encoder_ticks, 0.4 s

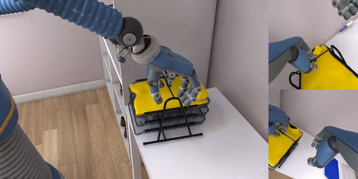R joints 138 18 -1 79 -5 -21 -13, 849 -447 353, -1 0 -100, 100 0 -1, 61, tips 27 31 198, 37 118 199, 7 118 199, -22 118 194. L joints 102 -16 52 45 -100 -41 68, 917 -210 245, 21 -2 -98, -96 19 -21, 7, tips 27 -56 198, 37 -88 201, 7 -90 200, -22 -92 194. Torso joints 284. Camera 570 -1142 920, 17 80 -58, 97 -25 -6
3618,2250,2031,2951,1986,1809,1906,61,27,31,198,37,118,199,7,118,199,-22,118,194,3206,1867,2641,2554,913,1582,2821,7,27,-56,198,37,-88,201,7,-90,200,-22,-92,194,284

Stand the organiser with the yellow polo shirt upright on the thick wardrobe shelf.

3619,2250,2031,2952,1986,1809,1906,60,27,31,198,37,118,199,7,118,199,-22,119,193,3208,1869,2640,2561,911,1582,2827,0,27,-64,198,37,-87,199,7,-84,200,-22,-86,194,284
